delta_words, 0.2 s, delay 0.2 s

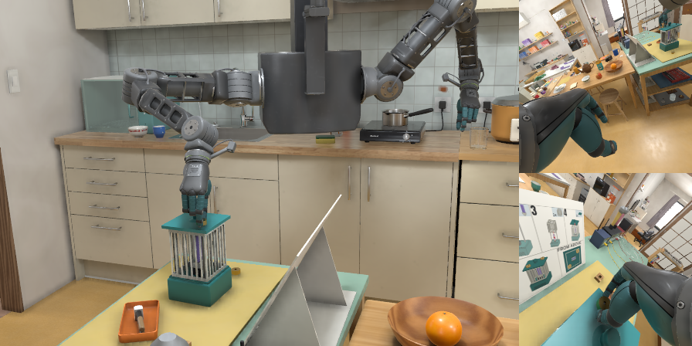R -155 415 1265, 0 100 2, -12 2 -99, 13, tips 15 27 124, 16 66 125, 6 43 74, -10 40 66. L 707 313 1917, -17 98 1, 9 0 100, 23, tips 15 -20 124, 15 -73 125, 7 -43 74, -10 -40 66. Base. Camera 644, -1 23 97, 100 3 0

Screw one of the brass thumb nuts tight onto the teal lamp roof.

R away 1 cw 36 tipleft 1 close 13t501507498i501493498m500500498r500500498 L right 0 open 1t500500500i500500499m500500500r499500500
